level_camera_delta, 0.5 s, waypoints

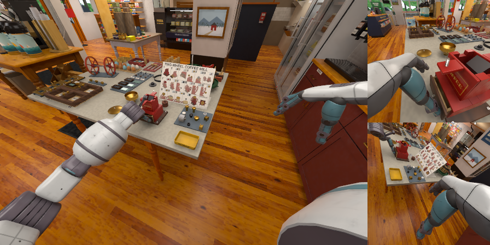R 386 289 296, 0 100 0, -37 0 93, 119, tips 21 -14 152, 30 130 154, 6 130 155. L -291 536 605, 19 86 48, 92 1 -38, 119, tips 21 14 152, 34 -130 154, 9 -130 154. Base. Head -22 44. Camera 594, 0 69 72, 100 0 0

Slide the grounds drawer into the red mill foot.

R500500500 L505500512t500499500i500500500m500500500 B500500500
